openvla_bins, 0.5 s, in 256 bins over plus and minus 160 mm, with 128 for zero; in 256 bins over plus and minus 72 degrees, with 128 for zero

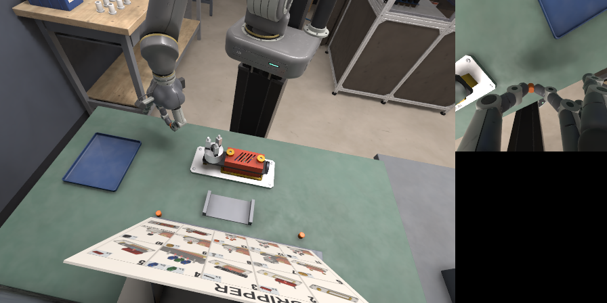R -193 -98 750, -10 59 80, -72 -60 35, 8, tips 0 -17 175, 30 105 172, 0 15 178, -30 104 172. Base. Camera 641, 9 -59 -80

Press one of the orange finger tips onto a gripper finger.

210 124 68 129 126 127 0 128 128 128 128 121 131 128 128 128 128 125 129 128 128 128
